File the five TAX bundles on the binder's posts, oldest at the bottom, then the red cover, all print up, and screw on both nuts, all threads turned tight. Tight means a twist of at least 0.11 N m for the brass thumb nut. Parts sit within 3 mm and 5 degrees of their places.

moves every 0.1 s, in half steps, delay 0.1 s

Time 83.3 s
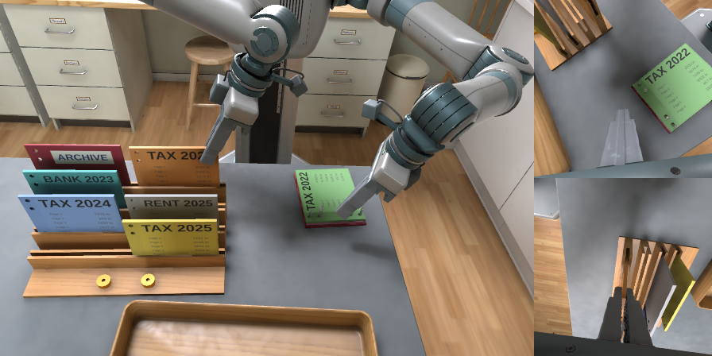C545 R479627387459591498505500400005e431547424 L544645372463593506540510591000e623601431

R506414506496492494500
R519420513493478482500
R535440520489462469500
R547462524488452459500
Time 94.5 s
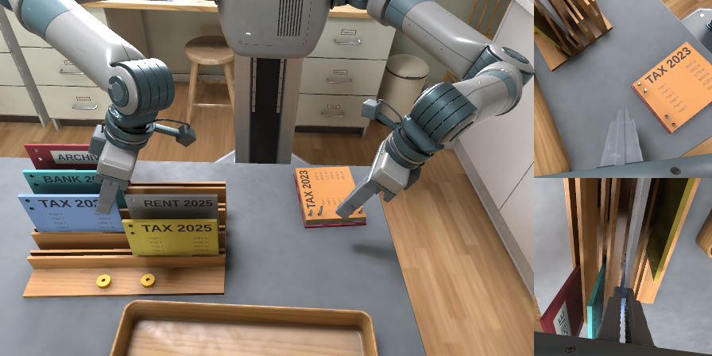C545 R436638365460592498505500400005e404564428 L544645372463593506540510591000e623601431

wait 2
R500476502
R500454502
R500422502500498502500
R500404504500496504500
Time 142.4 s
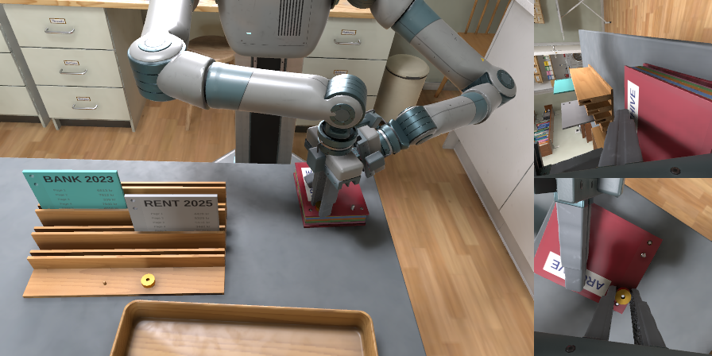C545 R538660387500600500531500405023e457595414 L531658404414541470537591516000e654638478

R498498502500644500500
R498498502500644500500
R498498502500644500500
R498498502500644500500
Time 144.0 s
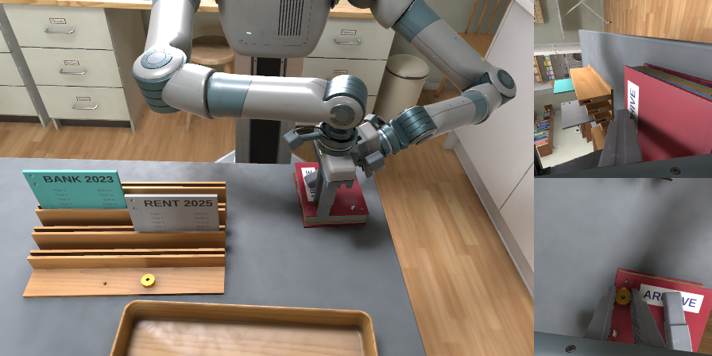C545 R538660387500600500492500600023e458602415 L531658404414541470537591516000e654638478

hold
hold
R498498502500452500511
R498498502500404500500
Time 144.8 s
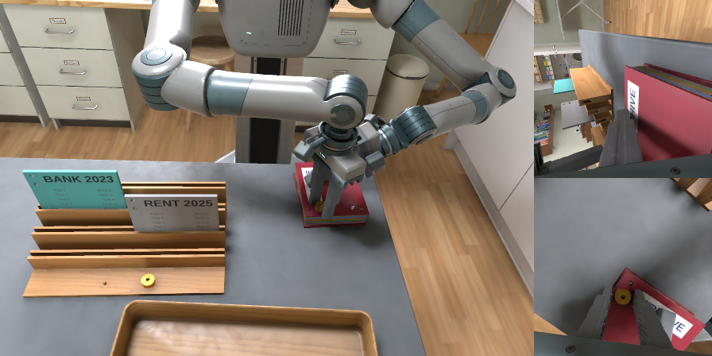C545 R538660387500600500438500579034e458600415 L531658404414541470537591516000e654638478

R498498500498356500500
R500498502498356500500
R498498502500358500500
R498498502500358500500
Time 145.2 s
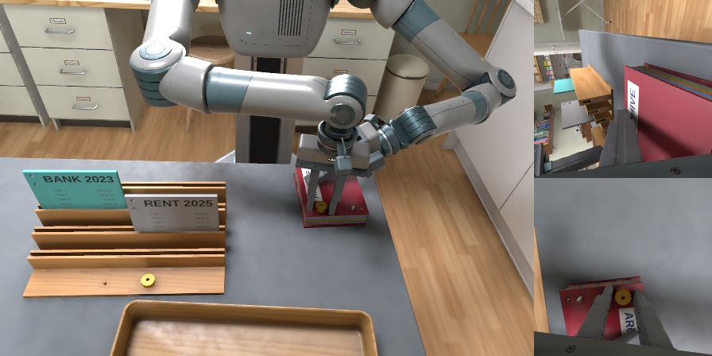C545 R538660387500600500400500504034e457598414 L531658404414541470537591516000e654638478

R498498500500358500500
R498498502500356500500
R498498502500356500500
R498498502500356500500
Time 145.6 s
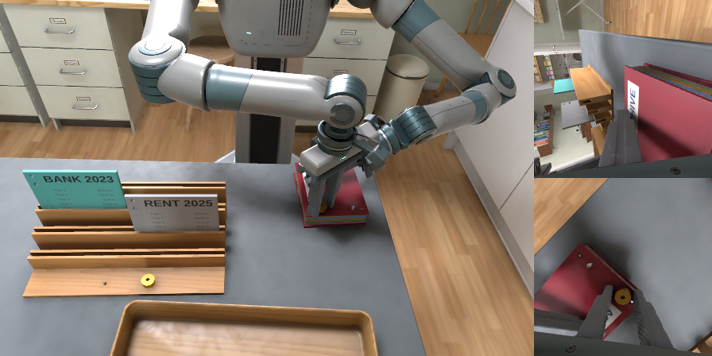C545 R538660387500600500431500428034e457596414 L531658404414541470537591516000e654638478

R498498502500358500500
R498498502500358500500
R500498502500358500500
R500498500500356500500
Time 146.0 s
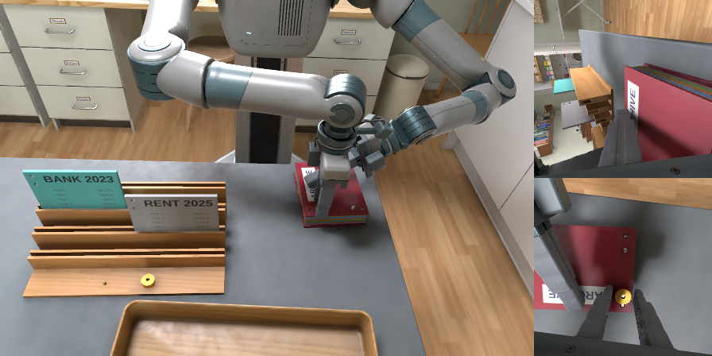C545 R538660387500600500510500400034e457595414 L531658404414541470537591516000e654638478

R498498500500356500500
R498498502500356500500
R498498502500358500500
R498498502500358500500
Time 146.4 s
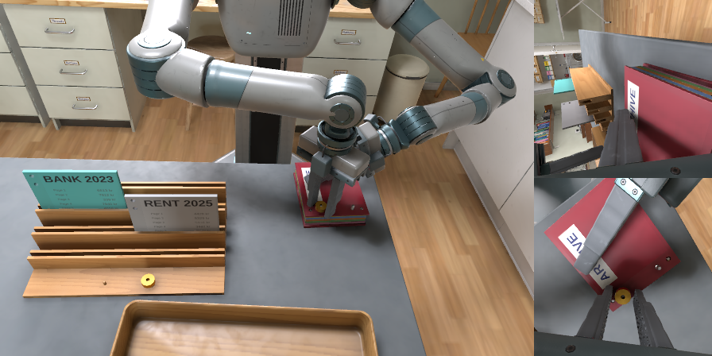C545 R538660387500600500582500443034e457593414 L531658404414541470537591516000e654638478

R498498500500358500500
R498498502500356500500
R498498502500356500500
R498498502498364500480
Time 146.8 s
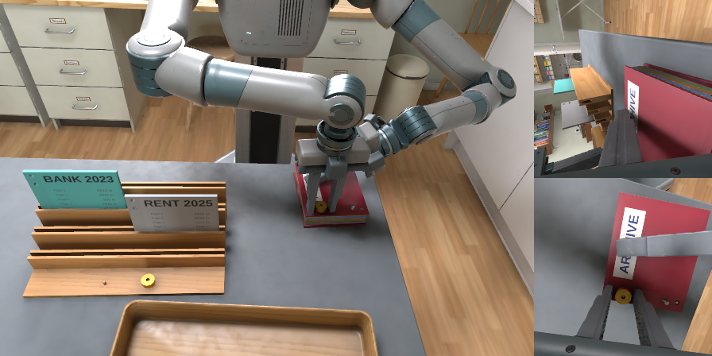C545 R538660387500600500597500524034e456593414 L531658404414541470537591516000e654638478

R498500502498404500500
hold
hold
R498500502500506500500
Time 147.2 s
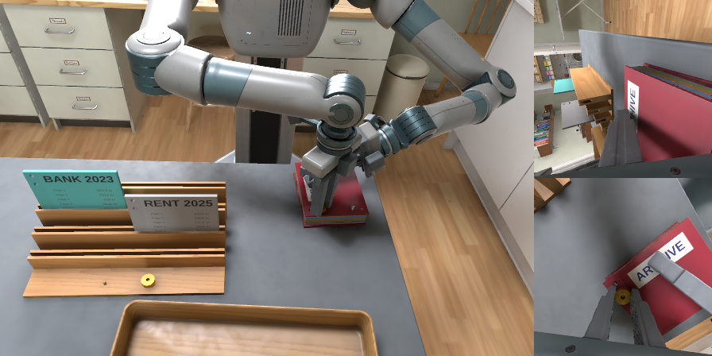C545 R538660387501600500564500577024e456592414 L531658404414541470537591516000e654638478

R498500502500548500500
R498500502500594500500
R498500502500626500500e506512500
R498500502500638500500
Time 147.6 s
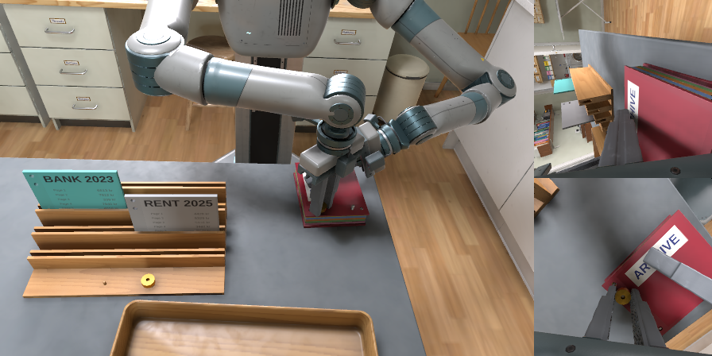C545 R538660387501600500580500560024e456592414 L531658404414541470537591516000e654638478

R498500502500642500500
R498500502500644500500
R498500502502644500500
R498500502500644500500
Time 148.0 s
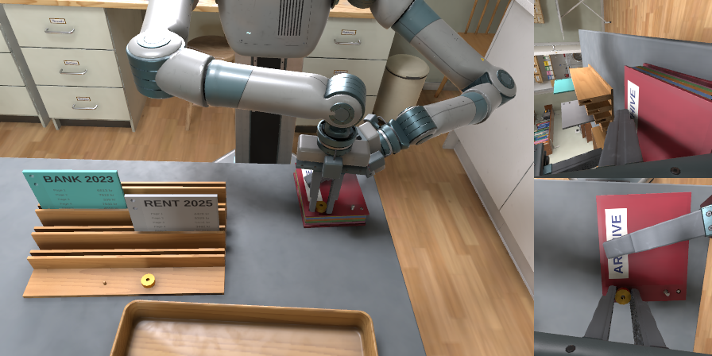C545 R538660387500600499600500491024e457594414 L531658404414541470537591516000e654638478

R498500502500644500500
R498500502500644500500
R498498502500642498500
R498498502500642498500
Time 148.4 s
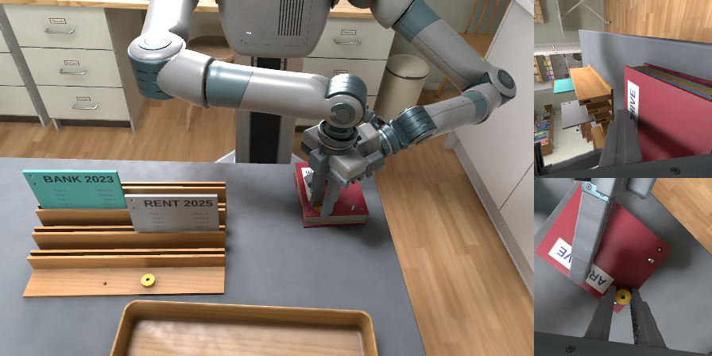C545 R538660387500600500549500413024e457594414 L531658404414541470537591516000e654638478

R498498502500642498500
R498498502500644500500
R498498502500644500500
R498498502500644500500
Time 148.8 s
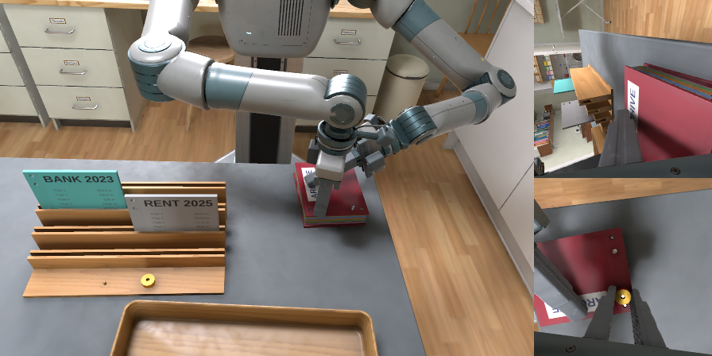C545 R538660387500600500467500406024e457595414 L531658404414541470537591516000e654638478

R498498502500644500500
R498498502500644500500e504518502
R498498502500642500500
R498498502500642500500
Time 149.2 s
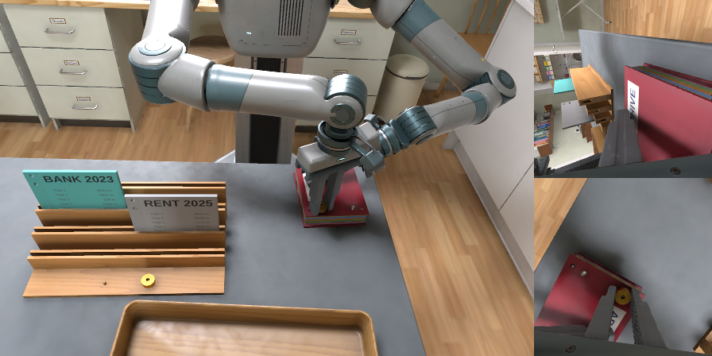C545 R538660387500600500407500464024e457597414 L531658404414541470537591516000e654638478

R498498502500642500500
R498498502500644500500
R498498502500644500500
R498498502500644500500
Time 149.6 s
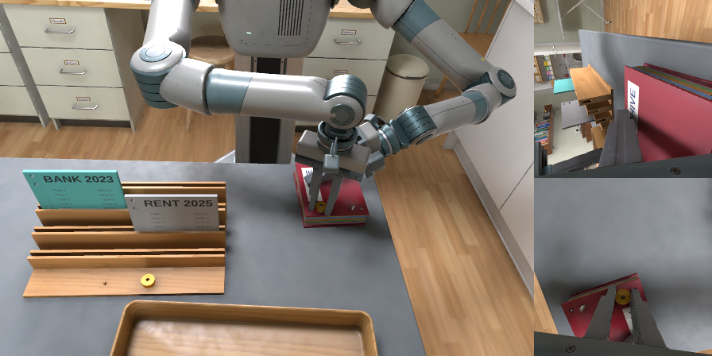C545 R538660387500600500412500547024e457599414 L531658404414541470537591516000e654638478

R498498502500644500500
R498498502500636500500
R498498502500596500500
hold
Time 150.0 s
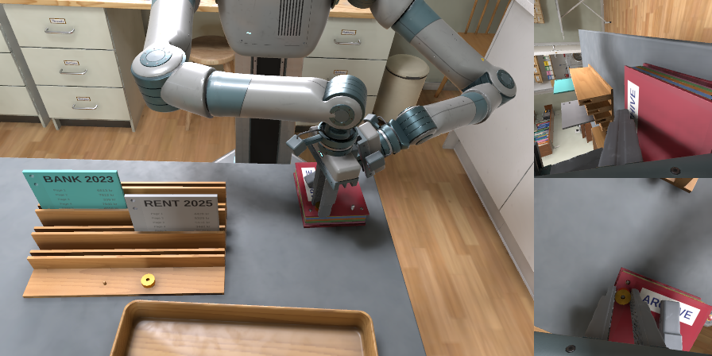C545 R538660387500600500468500595024e458601415 L531658404414541470537591516000e654638478

hold
hold
hold
R498498502498454500510
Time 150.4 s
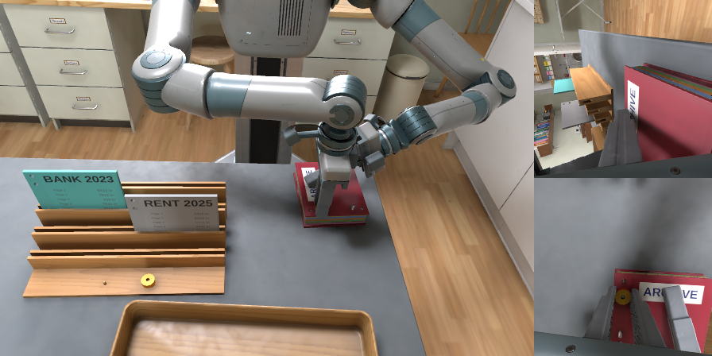C545 R538660387500600500498500600024e458602415 L531658404414541470537591516000e654638478

R498498502498406500500
R498498502500368500500
R498498502500358500500
R498498502500358500500
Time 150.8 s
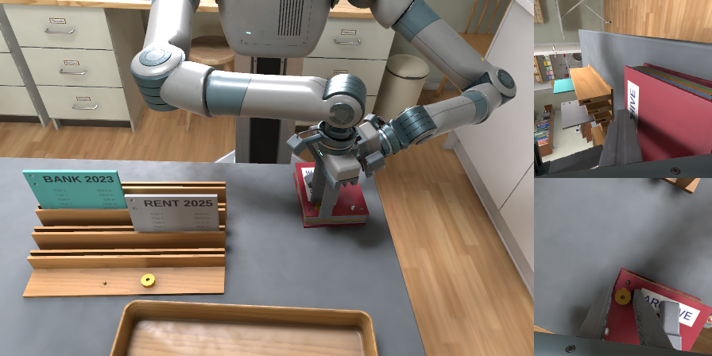C545 R538660387500600500457500590034e457601415 L531658404414541470537591516000e654638478

R498498500500358500500
R500498500500358500500
R500498502500356500500
R498498502500356500500
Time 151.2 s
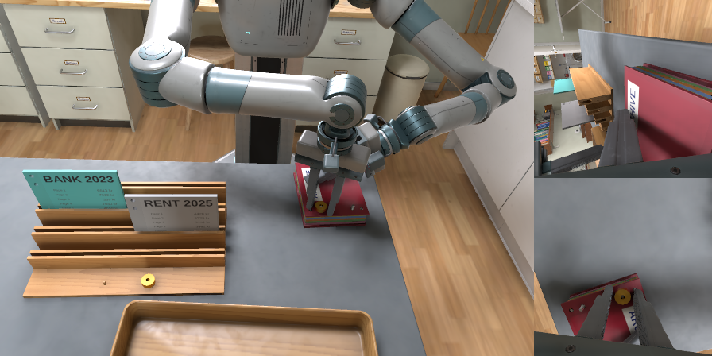C545 R538660387500600500404500527034e457598414 L531658404414541470537591516000e654638478

R498498502500356500500
R498498500500358500500
R498498502500358500500
R498498502500358500500
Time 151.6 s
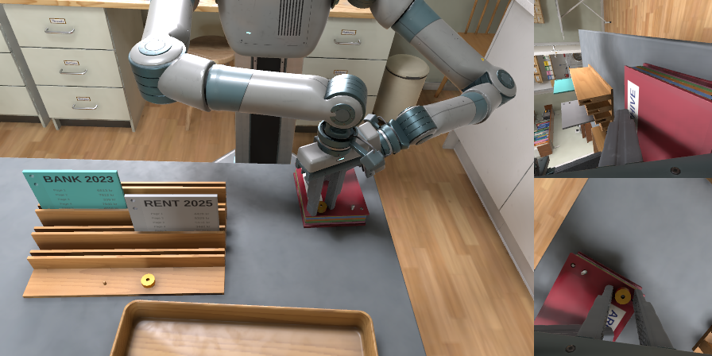C545 R538660387500600500417500444034e457596414 L531658404414541470537591516000e654638478

R498498502500356500500
R498498502500356500500
R498498502500356500500
R498500502500358500500
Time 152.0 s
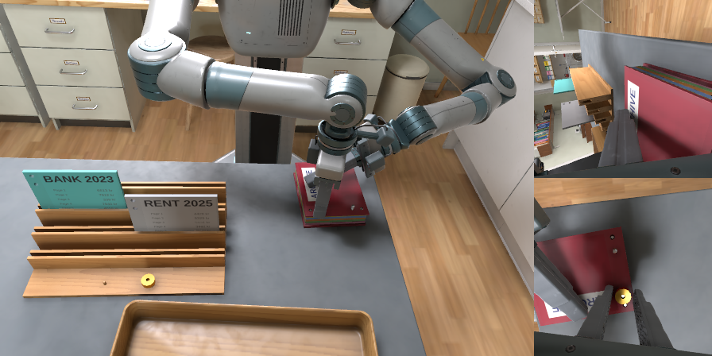C545 R538660387500600500488500401034e457595414 L531658404414541470537591516000e654638478

R500500500500358500500
R500498500500358500500
R500498502500356500500
R498498502500356500500
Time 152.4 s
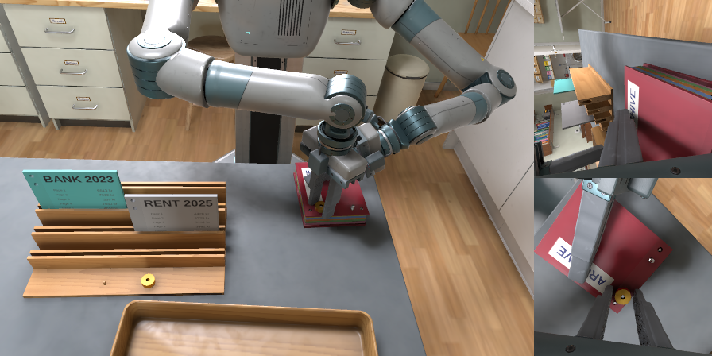C545 R538660387500600499567500426034e457594414 L531658404414541470537591516000e654638478

R498498502500356500500
R498498500500358500500
R498498502500358500500
R498498502500358500500
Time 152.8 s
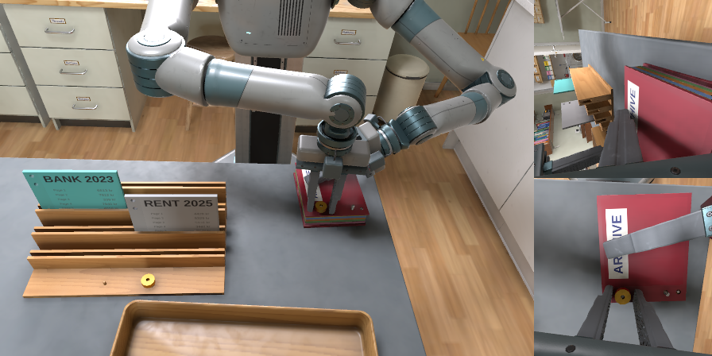C545 R538660387500600500600500503034e456593414 L531658404414541470537591516000e654638478

R498498502500364500481
R498498502500404500500
R498498502500450500500
hold
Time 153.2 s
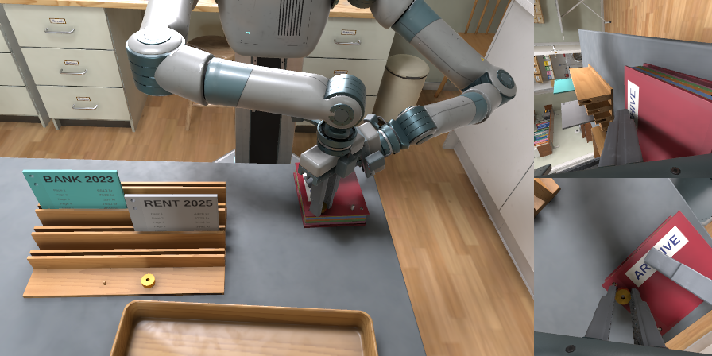C545 R538660387500600500569500572023e456592414 L531658404414541470537591516000e654638478

R498498502500504500500
R498498502500548500500
R498498502500594500500e504510500
R498500500500628500490
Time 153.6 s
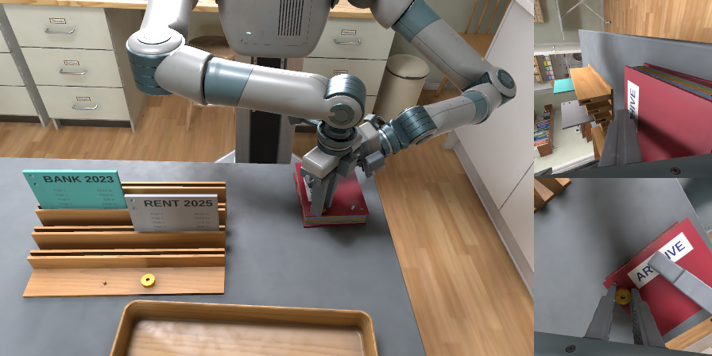C545 R538660387500600500569500572023e456592414 L531658404414541470537591516000e654638478

R498500500500640500500
R498498500500642500500
R498498500500642500500
R498498500500642500500
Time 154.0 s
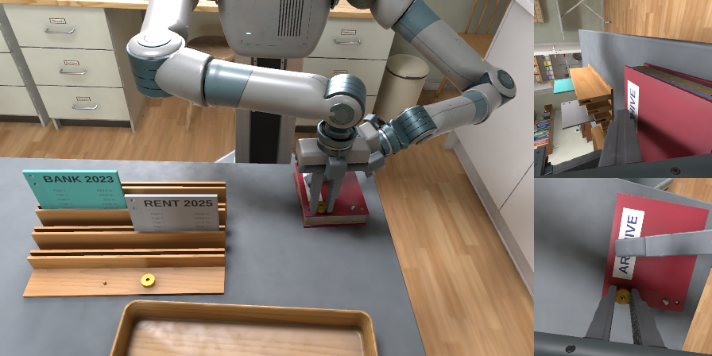C545 R538660387500600500600500501022e457593414 L531658404414541470537591516000e654638478

R498498500500644500500
R498498500500644500500
R498498500500644500500
R498498502500644500500
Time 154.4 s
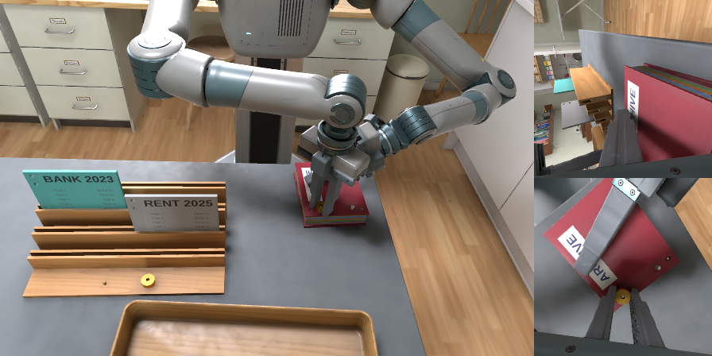C545 R538660387500600500574500433022e457594414 L531658404414541470537591516000e654638478

R498498502500644500500
R498498502500644500500e502516502
R498498502500642500500
R498498502500642500500
